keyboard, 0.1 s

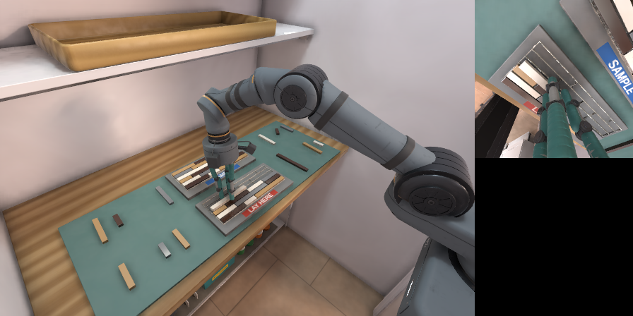R -11 561 542, 13 99 -11, -68 17 71, 24. Camera 612, 2 61 79, 100 -4 0

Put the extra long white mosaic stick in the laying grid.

> a1 f2 s1 x5
